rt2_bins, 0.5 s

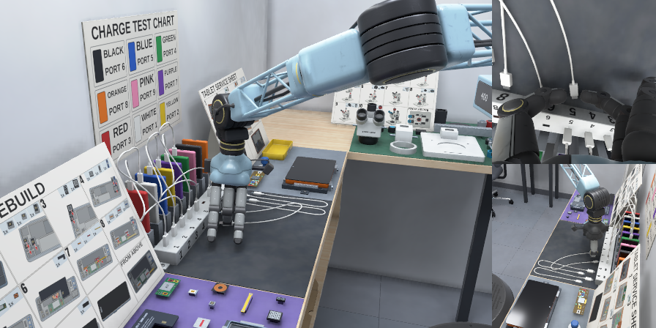R 762 -4 20, 5 1 -100, -3 100 1, 22, tips 0 -25 157, 30 121 160, 0 21 160, -30 121 160. Base. Camera 640 1054 574, 7 -93 -36, -100 -8 1

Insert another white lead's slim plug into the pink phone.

0 134 85 137 135 127 117 220 128 128 129 128 128 129 128 128 128 128 126 130 128 128 128
